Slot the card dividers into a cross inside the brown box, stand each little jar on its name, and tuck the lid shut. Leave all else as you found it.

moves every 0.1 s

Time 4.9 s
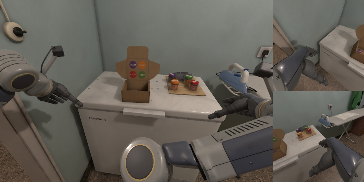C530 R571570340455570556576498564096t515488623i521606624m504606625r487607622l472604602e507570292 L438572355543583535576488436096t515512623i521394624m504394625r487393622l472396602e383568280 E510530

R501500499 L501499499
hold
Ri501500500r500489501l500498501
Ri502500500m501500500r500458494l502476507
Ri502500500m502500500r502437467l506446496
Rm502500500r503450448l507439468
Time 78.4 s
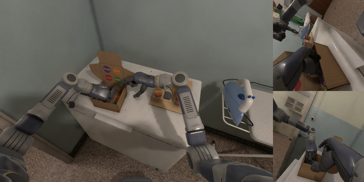C549 R491621353434575499428438530048t515504625i515590625m506544574r490541566l478539560e560630280 L457655364518590539404507527000t515460624i523447625m506446625r490457556l478459551e402608281 E500549

Lt501488496i499506498m500506498
Lt500496499i500502499m500502499
Lt500501500i500499500m500499500
Lt500502500i500498500m500498500
Lt500503500i500497500m500497500
Lt500504500i500496500m500496500
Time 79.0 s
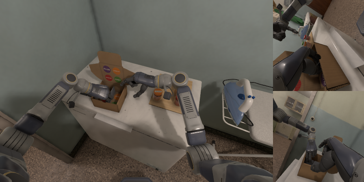C549 R491621353434575499428438530048t515504625i515590625m506544574r490541566l478539560e560630280 L457655364518590539404507526003t515462624i524444625m507444625r490457556l478459551e402608281 E500549

Lt500506500i500494500m500494500r500502504l500501502
Ll501502506
Lr500502507
Lr500500504l500500502
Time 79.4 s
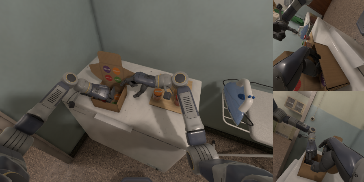C549 R491621353434575499428438530048t515504625i515590625m506544574r490541566l478539560e560630280 L457655364518590539404507526014t515468624i524439625m507438625r490459561l479461556e402608281 E500549

Lr500500503l500500502
Lt500501500i500499500r500500502
hold
Lr500500502l500500502
hold
R502500499 Lr500501501
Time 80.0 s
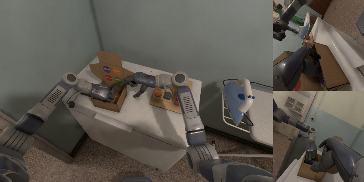C549 R491621353434575499428438530048t515504625i515590625m506544574r490541566l478539560e560630280 L457655364518590539404507526016t515469624i524438625m507438625r490459565l478461559e402608281 E500549

R507501499498503500500 L501496499r500501501
R513503501496507500500 L501492498
R522506502494511499500 L501487498
R528508503492514499500 L500483499
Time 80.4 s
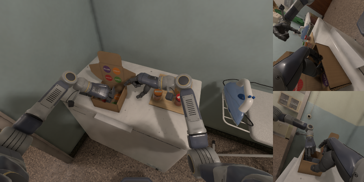C549 R496623353435576501431440540048t515504625i515590625m506544574r490541566l478539560e561632276 L457652364518590539404507526016t515469624i524438625m507438625r490460566l478461560e401607281 E500549

R531508504492516499500 L500478499
R531508504491516498500 L500475499
R531509504491516498500 L498475500499498500500e493488503
R531509504491516498500 L496478501498494499500e493489502
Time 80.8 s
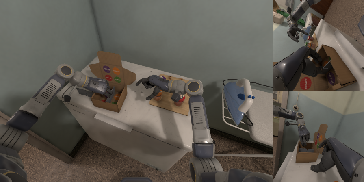C549 R510627356437578506443449564048t515504625i515590625m506544574r490541566l478539560e562635270 L456642364517591539403507525016t515469624i524438625m507438625r490460566l478461560e398603282 E500549

R531508504491516498500 L491486504497489499500
R530508504492516498500 L486494505497485499500
R530509504492516498500 L484498506496483499500
R530508504491516498500 L484499506496483499500
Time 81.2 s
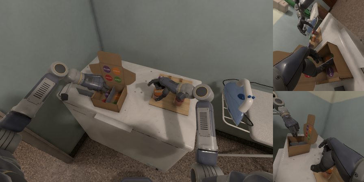C549 R523631359442581511460460582048t515504625i515590625m506544574r490541566l478539560e562636265 L450639366511592537401510504016t515469624i524438625m507438625r490460566l478461560e396603280 E500549

R531508504491516498500 L484499507496483499500
R531509504491516498500 L485498507496483498500e495497496
R530509504491516498500 L484498507496483498500
R530508504492516498500 L484499507496483499500
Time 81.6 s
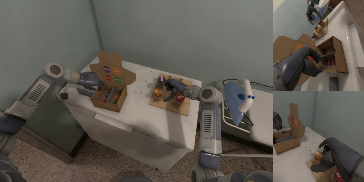C549 R537635362447584513481473594048t515504625i515590625m506544574r490541566l478539560e562637263 L443638370504594533403512477016t515469624i524438625m507438625r490460566l478461560e394602277 E500549

R530508504492516498500 L484499506496483499500
R531508504491516498500 L484498506496483499500
R531508505491516498500 L484499507496483499500
R530509505491516498500 L484499507496483499500
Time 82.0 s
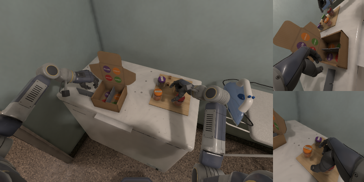C549 R551639364453587514504487599048t515504625i515590625m506544574r490541566l478539560e563636265 L435638373498596527413511452016t515469624i524438625m507438625r490460566l478461560e392601276 E500549

R530509504491516498500 L484499507495483499500e496492502
R529508504492515498500 L484498507495482499500e496491503
R523506503494512499500 L484498507496482499500e497493503
R516504502495509499500 L484499507496483499500
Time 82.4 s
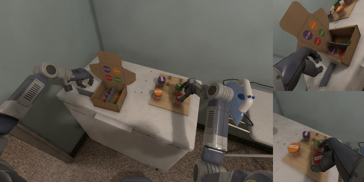C549 R563643366458590513526498597048t515504625i515590625m506544574r490541566l478539560e564635267 L427638376494598518429509430016t515469624i524438625m507438625r490460566l478461560e391598276 E500549

R509501501 L484499507496483499500
L484498507496483499500
L484498507496483499500
L484499507496483499500
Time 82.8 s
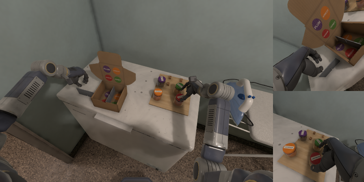C549 R565643367459590512530500595048t515504625i515590625m506544574r490541566l478539560e564635269 L420638379492599510450505413016t515469624i524438625m507438625r490460566l478461560e390596278 E500549

L485502506496484499500
R500500499 L488505505497487500500
L492514503498492500500e502499503
L497521500499496500500
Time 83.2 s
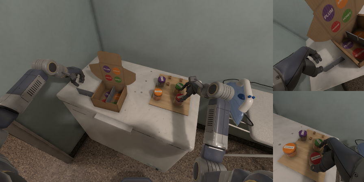C549 R565643367459590512530500596048t515504625i515590625m506544574r490541566l478539560e564635268 L414641382492600503468500405016t515469624i524438625m507438625r490460566l478461560e391595280 E500549

L500519499
L501514499
hold
L501501499
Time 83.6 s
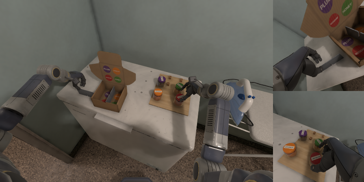C549 R565643367459590512530500596048t515504625i515590625m506544574r490541566l478539560e564635268 L414648381492600503469500405016t515469624i524438625m507438625r490460566l478461560e392597280 E500549

L501499499
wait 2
L500503499
L500508499
L501512499
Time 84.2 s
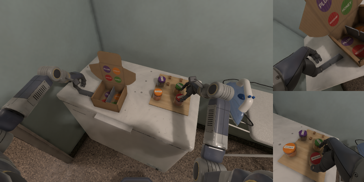C549 R565643367459590512530500596048t515504625i515590625m506544574r490541566l478539560e564635268 L414650382492600503469500405016t515469624i524438625m507438625r490460566l478461560e393598280 E500549

L501515499
L500514499
L500510499
hold
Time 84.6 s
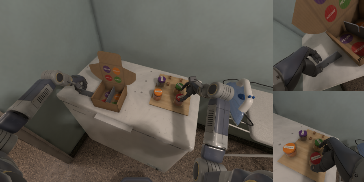C549 R565643367459590512530500596048t515504625i515590625m506544574r490541566l478539560e564635268 L414656382492600503469500405016t515469624i524438625m507438625r490460566l478461560e394601279 E500549

hold
Lt500497500i500503500m500504500
Lt500496500i500504500m500505500
Lm500505500
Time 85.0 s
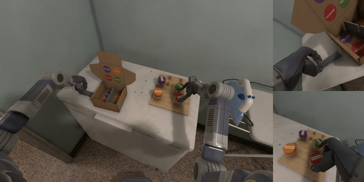C549 R565643367459590513530500596048t515504625i515590625m506544574r490541566l478539560e564635268 L414656382492600503469500405011t515466624i524440625m507441625r490460566l478461560e394601279 E500549

Lt500497500i500504500m500505500
Lt500497500i500504500m500505500
Lt500497500i500504500m500505500
Lt500497500i500504500m500504500
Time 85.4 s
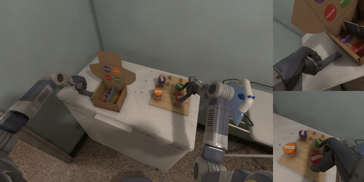C549 R565643367459590512530500596048t515504625i515590625m506544574r490541566l478539560e564635268 L414656382492600503469500405002t515463624i524445625m507447626r490460566l478461560e394601279 E500549

Lt500496500i500504500
Lt500499500i500502500
Lt501492497i499503498m499504497r500500499l501500499
Lt502485494i498506497m499508496r500500497l501500497
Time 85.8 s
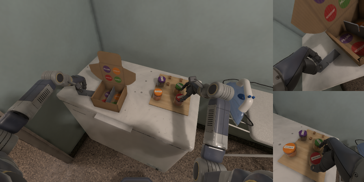C549 R565643367459590512530500596048t515504625i515590625m506544574r490541566l478539560e564635268 L414656382492600503469500405000t515463625i524447625m507449626r490460566l479461560e394601280 E500549

Lt502480492i498508497m499510495
Li498508497r500500497l501500497
Li498509497m498510495r500500497l500500498
Ll500500498
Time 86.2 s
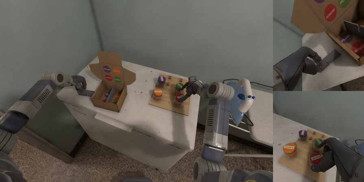C549 R565643367459590512530500596048t515504625i515590625m506544574r490541566l478539560e564635268 L414656382492600503469500405000t515461624i523447625m507449625r491460562l479460556e394601279 E500549

Li498508497r500500497l500500498
hold
Lr500500497l500499498
L500494499
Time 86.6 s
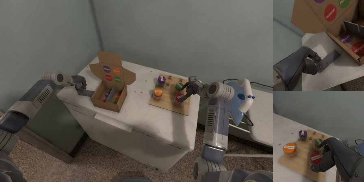C549 R565643367459590512530500596048t515504625i515590625m506544574r490541566l478539560e564635268 L414656382492600503469500405000t515461624i523447625m506450625r491460558l479460553e395601279 E500549

L500486499
L500475499r499499499l500499498e494488503
L499467499e492483504
L499463499
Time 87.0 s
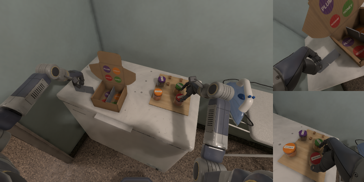C549 R565643367459590512530500596048t515504625i515590625m506544574r490541566l478539560e564635268 L413644382492600503469500405000t515461624i523447625m506450625r490460557l478459551e392596280 E500549

L501462499r500498499
L505465498
L511470497
L522481495500499500500e499491504
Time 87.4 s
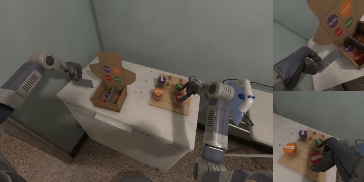C549 R565643367459590512530500596048t515504625i515590625m506544574r490541566l478539560e564635268 L417630381492600503469500405000t515461624i523447625m506450625r490458556l478459551e390591281 E500549

L533492492e502495506
L541499491500499500500e505499508
L544501490500498500500
L544501490
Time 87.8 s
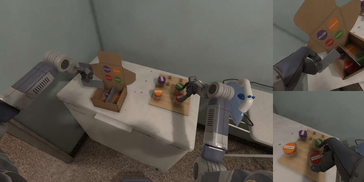C549 R565643367459590512530500596048t515504625i515590625m506544574r490541566l478539560e564635268 L434630378492600503472500404000t515461624i523447625m506450625r490458556l478459551e391590284 E500549

L544501490500499500500
L542503490500499500500t501482493r500499499
L538503491500499500500e512501513
L526502493500499500500
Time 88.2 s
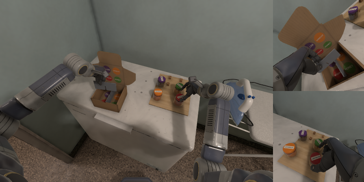C549 R565643367459590513530500596048t515504625i515590625m506544574r490541566l478539560e564635268 L452631374491600503473500404000t515461624i523447625m506450625r490457556l478459551e396592289 E500549

L515502496
hold
L501500498
hold
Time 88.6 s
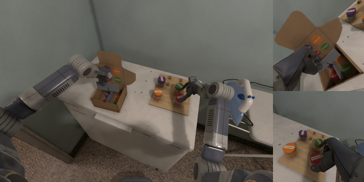C549 R565644367459590512530500596048t515504625i515590625m506544574r490541566l478539560e564635268 L454632374491600503473500404000t515461624i523447625m506450625r490457556l478459551e398592291 E500549

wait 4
L499500499
hold
hold
hold
Rt500499500i500501500
Rt500496500i500505500
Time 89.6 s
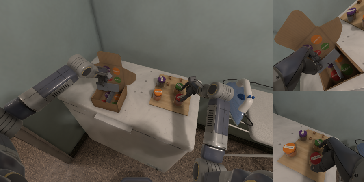C549 R565644367459590512530500596048t515503625i515590625m506544574r490541566l478539560e564635268 L454632374492600503473500404000t515461624i523447625m506450625r490457556l478459551e397592290 E500549

Rt500491500i500510500
Rt500487499i500513499 Lt500482493
Rt500489498i500510498
hold
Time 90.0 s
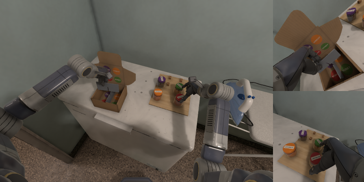C549 R565644367459590512530500596068t515491624i515604624m506544574r490541566l478539560e564635268 L454632374492600503473500404000t514461624i523447625m506449625r490457556l478459551e397592290 E500549

hold
hold
hold
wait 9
Rt500508501i500497501 L501502500502502499500
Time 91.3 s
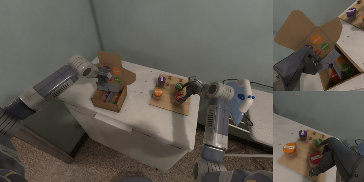C549 R565644367459590512530500596071t515488623i515606624m506544574r490541566l478539560e564635268 L454632374492600503473500404000t514461624i523447625m506449625r490457556l478459551e397592290 E500549

Rt500517502i500489502 L501506500505505498500
Rt500516501i500489501 L501510499506507498500
Rt500507500i500487500 L501514499506508498500
Rt500501500i500498500 L501516499
